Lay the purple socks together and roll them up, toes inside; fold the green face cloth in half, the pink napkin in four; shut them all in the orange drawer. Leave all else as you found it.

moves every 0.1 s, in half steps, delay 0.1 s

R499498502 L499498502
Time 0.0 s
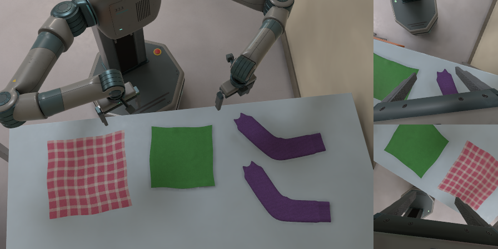C570 R446856390500600500415500447128e364802374 L553873414500600500585500553128e592818489

B503502498
B509507494
L502500501 B518515489
B528522483
B537528478
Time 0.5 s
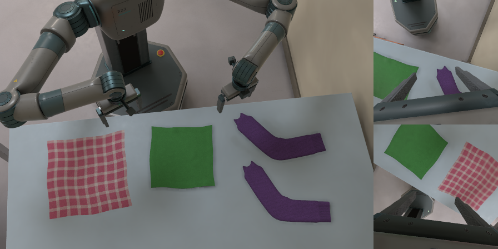C570 R448856388500600500414500449128e365802373 L556873410500600500586500551128e596818485

B544534473
B549538470
B552540468
B554540467
B554541467
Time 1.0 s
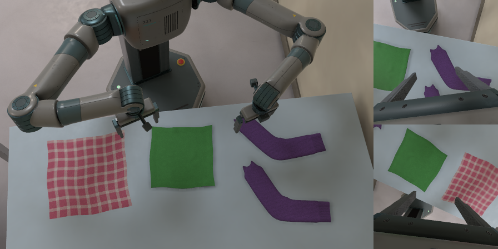C570 R463856375500600500409500458128e378802370 L573874386500600500591500542128e618818458

B552539468
B548537470
B543533473
B536528478
B527521483
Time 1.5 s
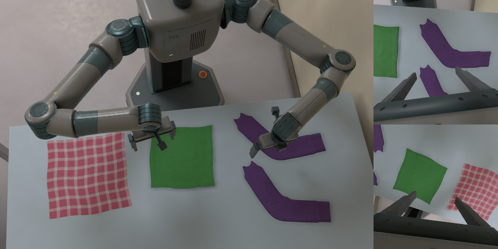C570 R477856361500600500405500469128e392802365 L587874360500600500595500532128e641818426

B518514489
R496498505 B509507494
hold
hold
hold
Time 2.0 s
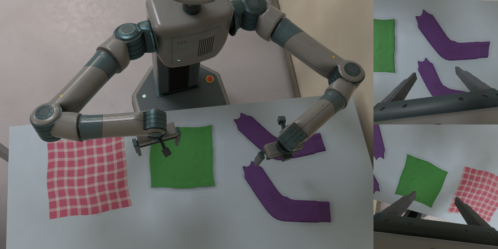C570 R480856358500600500404500471128e396802363 L590873353500600500596500529128e647818415

hold
hold
hold
hold
R519506502500508500500 L510502493498502499500
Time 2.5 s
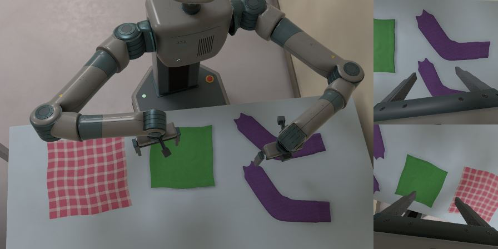C570 R480856357500600500404500471128e396802363 L590874353500600500596500529128e647818415

R543514500500518500495 L525506481497504500495
R581530499500532500500 L546514462497510500500
R611542496500544500488 L563520447494512501487
R636550496500554500500e632498442 L575524434494516501500
R649554495498560499488e648502444 L583528427493516500487
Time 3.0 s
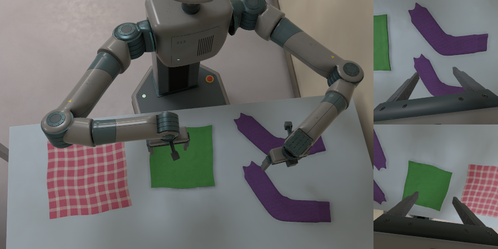C570 R492861357500600501401500489112e406802358 L597876347500600499597501524111e647820415

R656558496498562499500e656504450 L587528425491518498500
R658558497498564499489e660510458 L587528425491518498487
R659558495498564499500 L588528424491518498500
R658560494498564499488 L588528424491518498487
R658560494497564498500 L588528424490518497500
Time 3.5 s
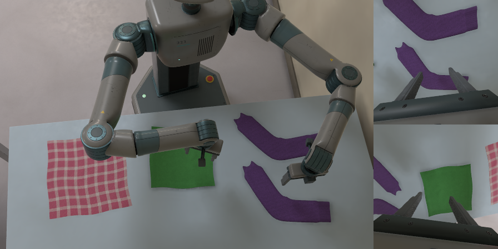C570 R523873355499600501405499531078e436802348 L614882331499600495599502512073e647823414

R658560494497564498488 L586528423490518497487
R659558495498564496500 L586526423490518497500
R655558495498564496488e652534512 L585526424490518497487
R644554496500560497500 L579524429491516496500
R626546496497552498489 L570522438492514497488
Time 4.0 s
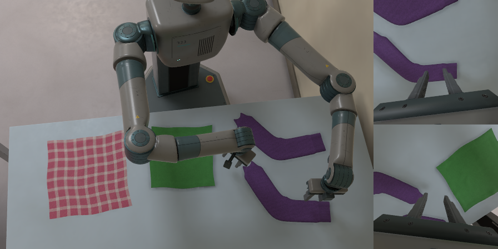C570 R554885354499600501427499569053e467808347 L632888316498599489600502500046e642826409

R595534497498540499500 L551516453494512495500
R565524497497528498500 L534510468495508496500
R536512499 L518502483
hold
hold
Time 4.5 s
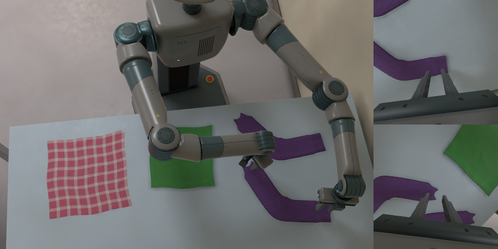C570 R571891353499600500445500583042e486812351 L641891308499599487600500493034e634827402

hold
hold
R497498500
hold
R494496501 L495494504
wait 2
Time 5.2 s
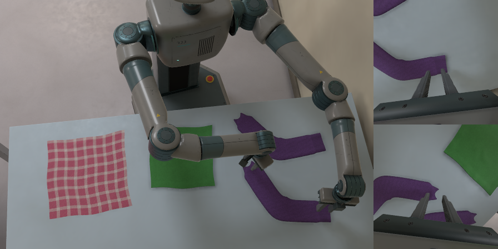C570 R571891353500600500445500584042e486813351 L641891308499599486600500493034e634827402

R497496500
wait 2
R503518500 L502516501
R510538497497502498500 L506536502e487518490
R514556495 L510556500e483526489
R515562494495502496500 L513560500
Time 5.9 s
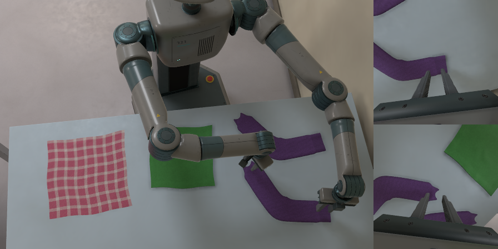C570 R571893353500600499445501584042e487814351 L641893308499599486600500493034e634828402

R512552494 L509552502
R507542498498500496500 L503540502
R503532500 L499530502
R499528502 L498526503
hold
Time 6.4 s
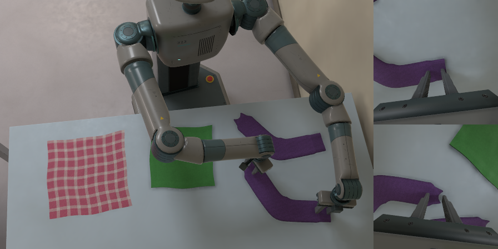C570 R574903352502600498446503584042e489820351 L643903307499599486600500493034e633833402

L499508502
hold
hold
R497500500 L498500503
hold
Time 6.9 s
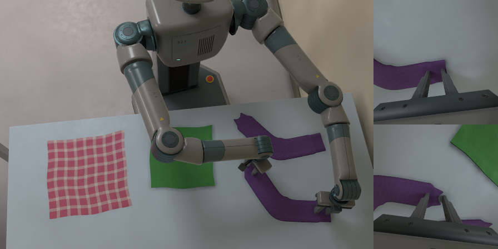C570 R574906352502600497446503584042e489821351 L643905307499599486600500493034e632834401

hold
hold
R499502502
R499504502 L498502503
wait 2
R500504497 L496502502
R503504492500500500489 L495502504500500500490
R506504489 L493502502
R506504489502500501490 L492502504500498500490
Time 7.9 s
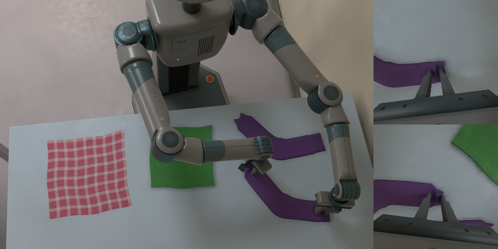C570 R574906351503600497446504584031e489822351 L643905307499599486600500493024e632834401

R507504488 L492502504500500500490
R507504488500500500490 L492502504500500500494
R507506488
R506506489500500500495 L493504502500500500495
R503506492500498500495 L493504502
